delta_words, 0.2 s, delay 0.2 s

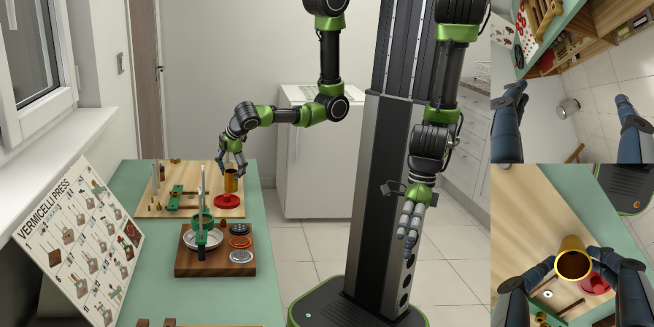R -45 607 1428, 1 100 -1, 83 -1 -55, 42, tips 0 -30 145, 12 29 146, -12 30 147. L 364 515 820, -34 70 -63, 33 71 62, 126, tips 0 75 145, 12 -74 147, -12 -74 147. Base. Camera 683, 0 37 93, 100 -1 0

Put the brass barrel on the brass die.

R right 6 up 26 near 20 ccw 2 close 15t500514497i500491498m500490498 Lm500499500 B500500500
